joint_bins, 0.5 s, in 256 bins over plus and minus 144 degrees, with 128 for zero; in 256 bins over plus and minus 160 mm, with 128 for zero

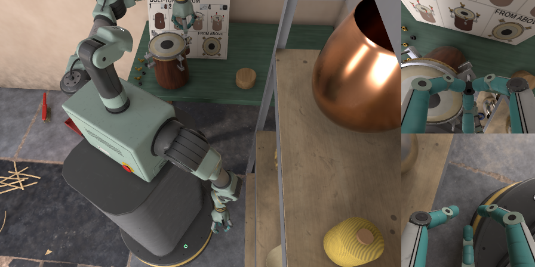R joints 17 19 -108 38 -134 47 117, 88 -314 333, -34 -25 -91, -28 95 -15, 36, tips 0 -26 146, 22 13 147, -22 13 147. L joints 102 29 -97 67 -118 114 -18, 611 221 1010, 1 0 -100, 95 -32 0, 13, tips 0 16 132, 12 -6 132, -12 -7 132. Torso joints 338. Base. Camera -224 -478 1839, 42 33 -85, 56 -83 -4

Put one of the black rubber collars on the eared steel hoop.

128 128 128 128 128 128 128 64 128 128 128 128 128 128 128 128 128 127 128 128 128 128 128 128 0 128 128 128 128 128 128 128 128 128 128 128 128 128
